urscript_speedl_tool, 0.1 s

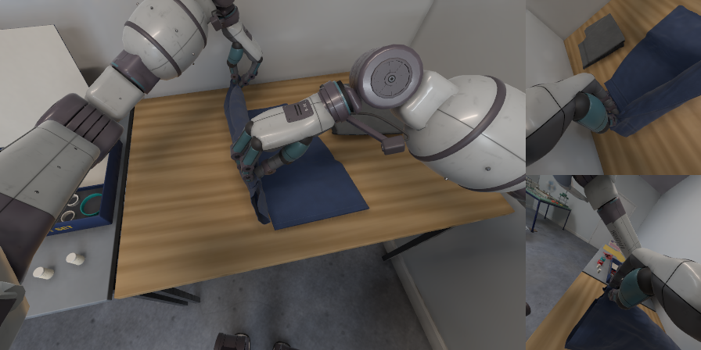R -12 379 240, -37 92 -9, -91 -38 -17, 0, tips 21 54 151, 29 71 154, 6 68 153. L -80 487 652, -35 93 -7, -91 -36 -19, 0, tips 18 -55 151, 29 -69 155, 6 -69 155. Base. Head 10 58. Camera 646, 0 85 52, 100 0 0

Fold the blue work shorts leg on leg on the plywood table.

speedl(in_tool([0.003, -0.051, 0.021, 0.00, 0.00, 0.00]), a=5) # right
rq_move(255) # right
set_thumb([0.000, 0.000, 0.000]) # right
set_index([0.000, 0.000, 0.000]) # right
set_middle([0.000, 0.000, 0.000]) # right
speedl(in_tool([-0.003, -0.018, 0.002, 0.00, 0.00, 0.00]), a=5) # left
rq_move(255) # left
set_thumb([0.000, 0.000, 0.000]) # left
set_index([0.000, 0.000, 0.000]) # left
set_middle([0.000, 0.000, 0.000]) # left
set_base([0.000, 0.000, 0.00])
set_head([0.00, 0.00])
